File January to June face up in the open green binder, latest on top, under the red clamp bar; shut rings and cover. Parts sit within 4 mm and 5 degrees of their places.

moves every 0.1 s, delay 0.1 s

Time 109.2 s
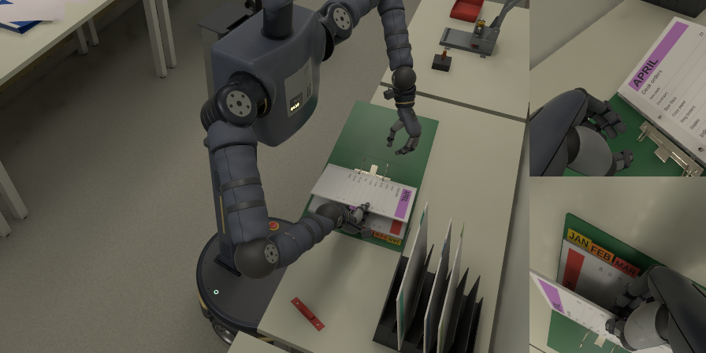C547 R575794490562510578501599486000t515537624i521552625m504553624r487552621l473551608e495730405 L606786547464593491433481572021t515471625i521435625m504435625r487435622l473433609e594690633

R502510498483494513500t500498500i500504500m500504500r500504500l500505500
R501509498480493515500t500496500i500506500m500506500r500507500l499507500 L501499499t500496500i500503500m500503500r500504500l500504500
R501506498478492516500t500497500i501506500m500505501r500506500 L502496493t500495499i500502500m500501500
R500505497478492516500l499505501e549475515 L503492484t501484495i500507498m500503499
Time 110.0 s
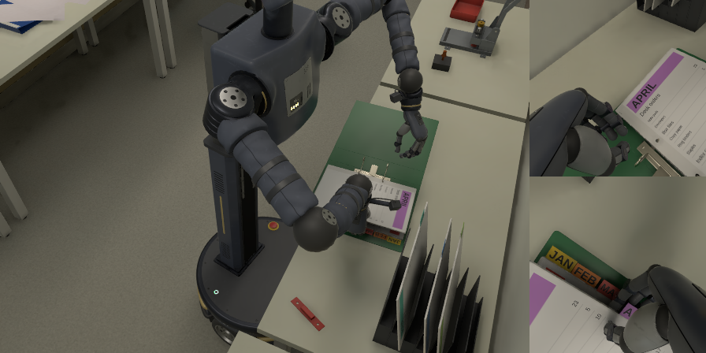C547 R574802486532569565473572436013t515533624i521561625m504560625r487561622l472564610e528714412 L608781536463592490432480571007t515461622i521440624m504438625r487439622l473437609e599695628

R493499482493498504500 L507473445499498500500t501492497i499505499m500502499e529518465
R491496481496500502500t500498500i500502500m500502500r500502500 L506473445t500504501i500499501m500500501
R491487482497502502500 L506472446499499500500m500500501
R490478483498506503500 L505470447499499500500
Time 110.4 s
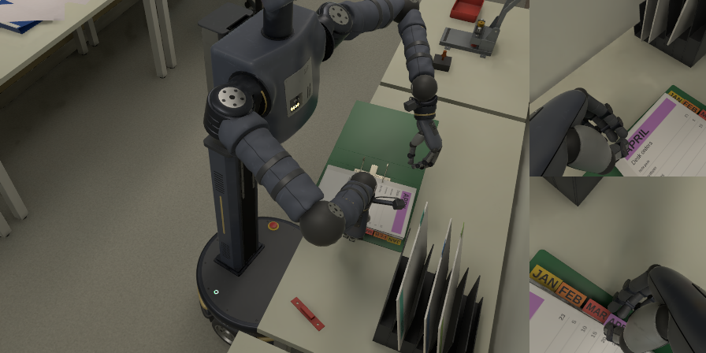C547 R571802480525578558470563429013t515533624i521560625m504561625r487561622l473566609e529710412 L610771515462592489431480570001t516458622i521443624m504440624r487439622l473437609e611703614

R486474480500512504500e484481484 L505469448
R480475476501519506500e478480481 L503469448499499499500
R476477473500524508500e474484481 L502468448498499499500
R474479471500526510500e471487482 L501468448498498499500
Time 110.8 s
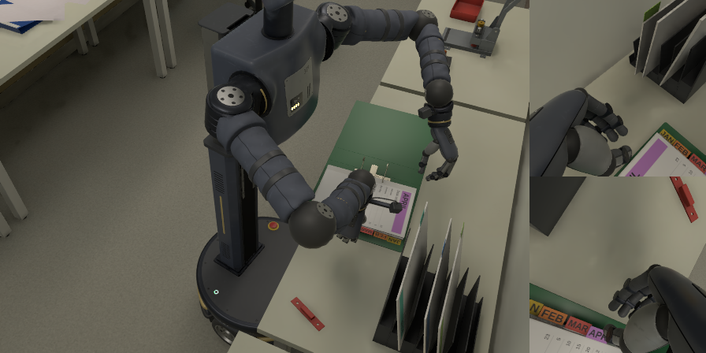C547 R565792470529580552454559434017t515531624i521563625m504562625r487563622l473566609e522702405 L613757490462592487430481569012t515467624i521440626m504439625r487439622l473437609e621706594

R475481470500527510500e470488484 L500469448498498498500
R476481471499527510500e470486485 L499471448498498498500
R476481472499527510500 L497474446498496498500
R477481473500526510500 L495477445498494497500
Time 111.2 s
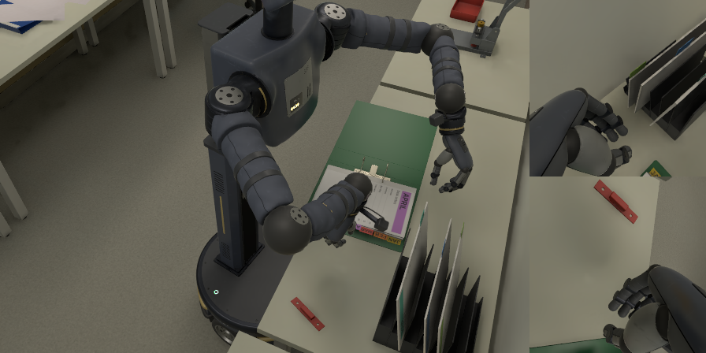C547 R554783457536585538424550459017t515531624i521563625m504562625r487563622l473566609e509697398 L613743467464592484428484568012t515467624i521440626m504439625r487439622l473437609e626704571

R479482473500527510500 L491483444498493496500
R480483474500527510500 L488489443498491496500
R480484474500527510500 L485498446498490496500e487494444
R480484474501527510500 L485503452498489495500
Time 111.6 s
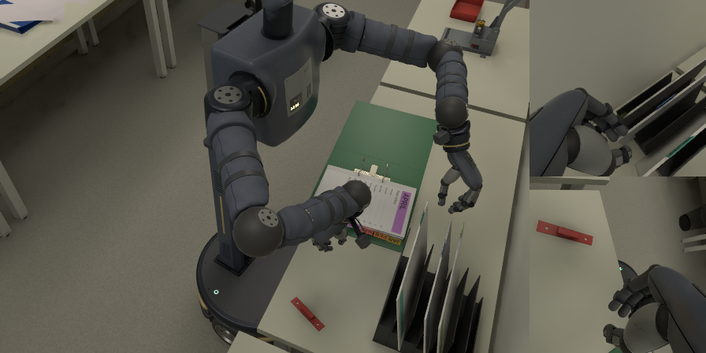C547 R545775445535591524408538493017t515531624i521563625m504562625r487563622l473566609e495692393 L609736443470593479421488560012t515467624i521440626m504439625r487439622l473437609e624702546

R480483474501527510500 L487505465498491496500
R480482474500527510500 L490505478499494497500
R481483475500526509500e470490500 L496503491e495501490
R483484476499524508500 L499501498499499499500
